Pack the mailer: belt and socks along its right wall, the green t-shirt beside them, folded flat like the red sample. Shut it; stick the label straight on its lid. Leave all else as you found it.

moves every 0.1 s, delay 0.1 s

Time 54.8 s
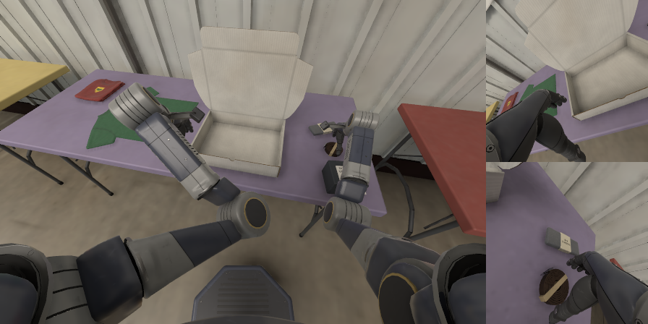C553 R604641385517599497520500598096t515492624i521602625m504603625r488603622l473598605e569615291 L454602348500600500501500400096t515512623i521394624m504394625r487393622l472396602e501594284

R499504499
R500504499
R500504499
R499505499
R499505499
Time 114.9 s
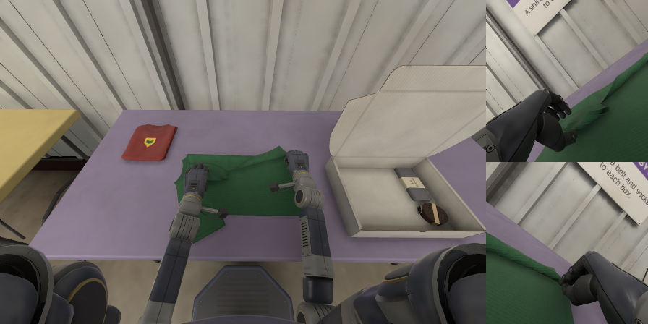C553 R548645365500577564499436577000t512543622i523548625m503550626r488551622l473553609e545633236 L465643341500577564501564423031t515476624i521430625m504430625r487430622l472428609e454627212

L501491484499501500500
L501489487498501500500
L501487490495504501500
L501485493492506501500
L502483496491508501500
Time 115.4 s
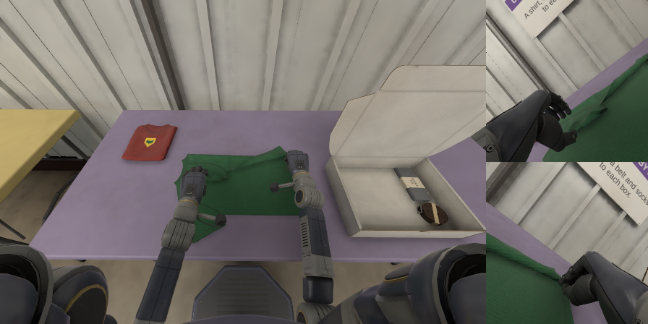C553 R548645365500577564499436577000t512543622i523548625m503550626r488551622l473553609e545633236 L465638334501579561497561421031t515476624i521430625m504430625r487430622l472428609e449625207

L503482497491508501500
L504481497491508501500
L503482497491508501500
L503486498493507501500
L502490498495505501500
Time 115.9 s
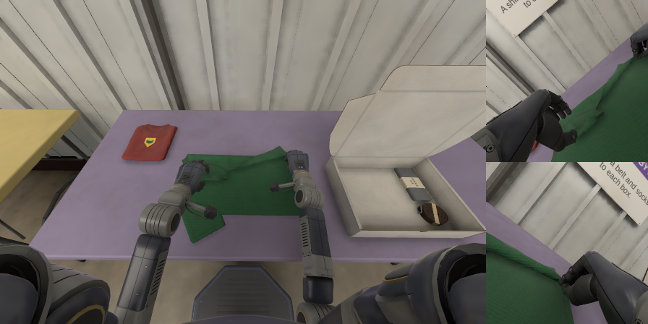C553 R548645365500577564499436577000t512543622i523548625m503550626r488551622l473553609e545633236 L467629332508589546484547413031t515476624i521430625m504430625r487430622l472428609e444630218

L501494498497502500500
Ri501503501
hold
L500500500
R500499498m500499499 Lt500505500i500495500m500495500r500494500l500494500
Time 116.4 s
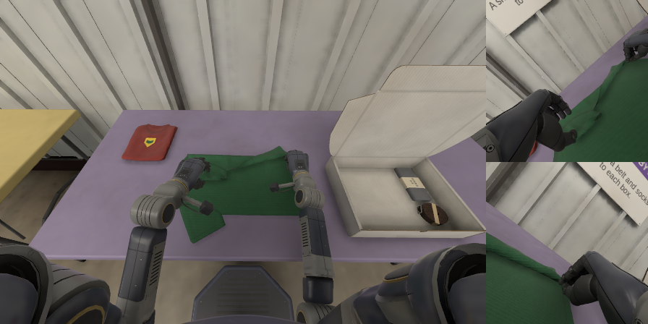C553 R548645365500577564499436577000t513543622i523549625m503550626r488551622l473553609e545633236 L468626332509591541480542412031t515476624i521430625m504430625r487430622l472428609e445631223

R502493495499500500500t499491501i501508502m500507500r499508501l498507502 L503499503499502501500t500512500i500488500m500488500r500488500l501490500
R503487491498500500500t499477502i501522503m499517501r499518501l497519502 L507497507498504501500r500488500
R504480485496500500500t499468501i501529502m500527500r500528500l499527500 L512496511496505502500l501494500
R506476480494500500500t500474501i500527501m501520500r501521499l501523499 L515495515495507502500l500496500
R507475476493500500500t501485500i499518498m501515499l502514498 L516494516495508502500
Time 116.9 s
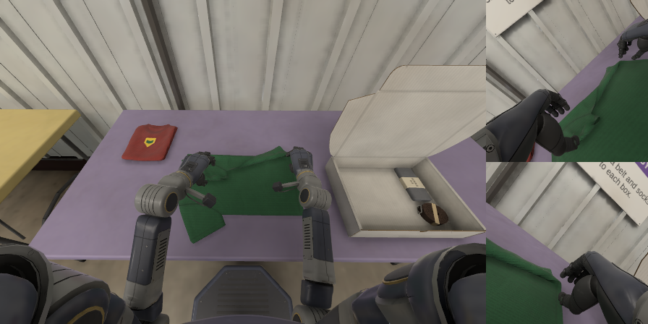C553 R549639360500580560499440580036t512519623i524571629m503570626r487572623l470575611e542633234 L472625336510593536473538411054t515487624i521419625m504418625r487418622l473418609e447633231

R507477474492500500500t501495500i498509497m501508499r500506499l502506499 L516494516495508502500
R508480473491500500500t501499500i498503498r500504500e493498500 L516494516496508503500
R509483472490500500500t501501501i499500499e497499502 L516494516496508503500
R509484471489500500500m500501500e503501503 L516495516495508502500
R509484470489500500500t501501500e509503505 L516495516495508502500
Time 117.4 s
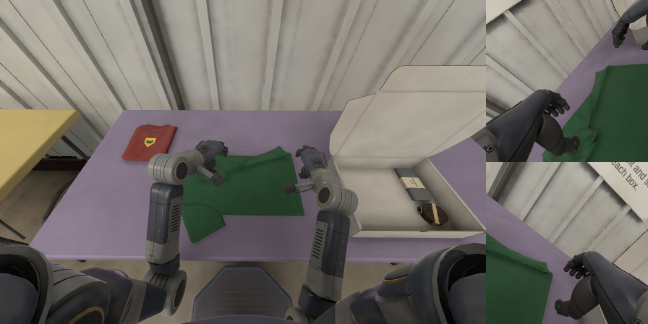C553 R554628345500589546499454589057t513511624i522583626m504582625r488582622l473584609e537631233 L480623345510596526458528414055t515488624i521419625m504418625r487417622l473416609e452633253

R509484470490500500500i499499499e516505507 L516494516495507502500
R508484470490500500500t502501500e525506509 L516494515495507502500
R508484470489500500500e535506512 L516494515496508502500
R508485471490500500500e543505513 L516494515496508502500
R507488477492500500500e542503511 L513495512496506502500
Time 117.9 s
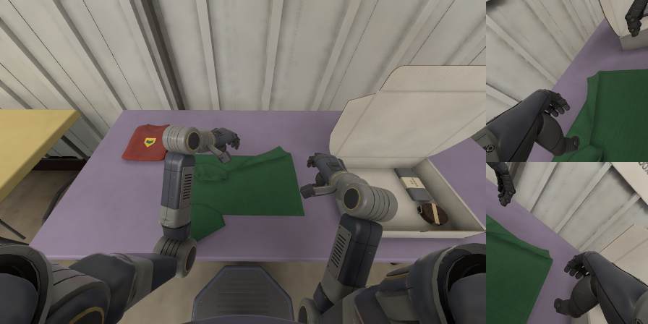C553 R558619328500596528500472596055t515512624i521582625m504582625r488582622l473584609e546633237 L489620354509598515444517419055t515488624i521419625m504418625r487417622l473416609e457628271

R505491484494500500500 L509496508498504501500
R503496491496500500500 L504498504499502500500
R500499496 L501499500500501500500
L499499499
hold
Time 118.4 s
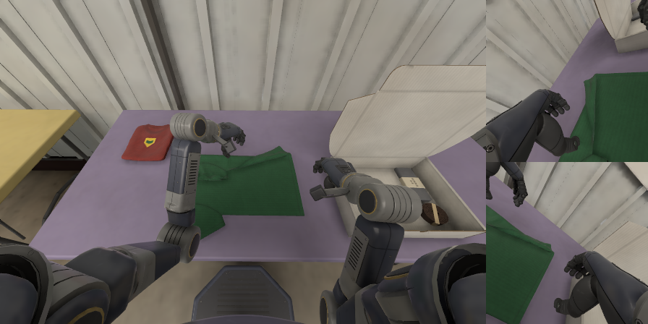C553 R560617322500598521500479598055t515512624i521582625m504582625r488582622l473584609e559634240 L492619357508599511439513422055t515488624i521419625m504418625r487417622l473416609e459624278

hold
hold
L500500500
hold
R500499499
hold
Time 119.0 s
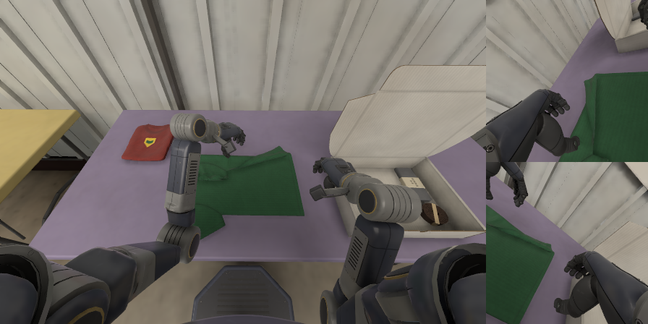C553 R560617322500598521500479598055t515512624i521582625m504582625r488582622l473584609e559634241 L492619357508599511439514422055t515488624i521419625m504418625r487417622l473416609e459624278

hold
hold
L504501502500501500500t500503500i500497500m500497500r500498500l500498500
L509504505499502501500
L515506508499504501500m500498500l500498500
L519507510499506501500
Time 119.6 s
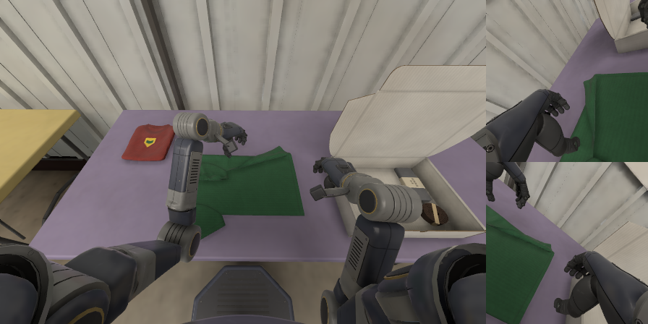C553 R560617322500598521500479598055t515512624i521582625m504582625r488582622l473584609e560634241 L494620359508599510438513422058t515490624i521416625m504416625r487416622l472414609e459624279

L521508511499506501500
L520508511500505501500
L520508511500505501500
L520508511499506501500
L520508511499506501500
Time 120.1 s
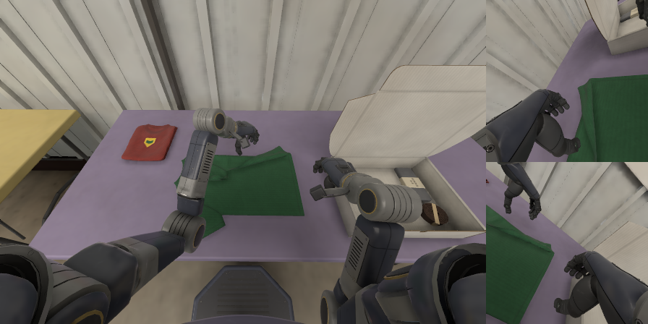C553 R560617322500598521500479598055t515512624i521582625m504582625r488582622l473584609e560634241 L505625365506600507430510429060t515491624i521416625m504416625r487416622l472413609e462620285

L520508511500505501500
L520508511500505501500
L520508511499506501500
L520508511499506501500
L520508511499505501500
